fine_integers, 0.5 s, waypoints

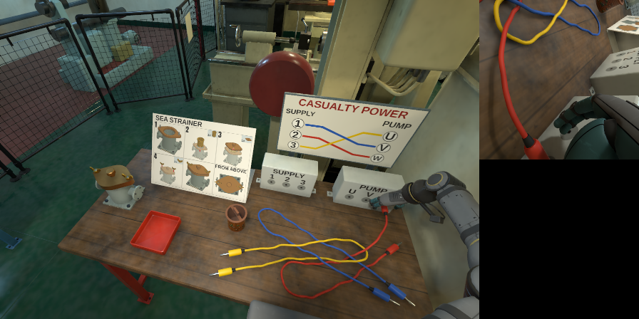R 579 -215 85, 36 -29 -89, 5 96 -29, 50, tips 13 10 105, 18 72 105, 6 72 105. Base. Camera 20 178 753, 70 17 -70, 24 -97 0
57905,-21534,8539,-63,27350,-4180,4960,1278,961,10451,1781,7165,10509,622,7197,10535,0,0,0

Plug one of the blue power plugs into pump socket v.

50239,-20335,10838,8159,26852,-1911,5668,1262,520,10482,1761,7418,10480,322,7397,10535,19,-5,2
